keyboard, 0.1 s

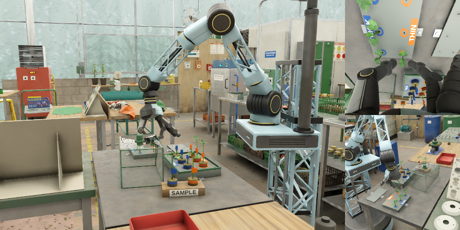R -100 362 1452, 7 98 -19, 95 -1 31, 28, tips 0 -27 176, 30 125 157, 0 24 178, -30 124 157. Base. Camera 451, 0 16 99, 100 1 0

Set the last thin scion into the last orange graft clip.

> d1 f8
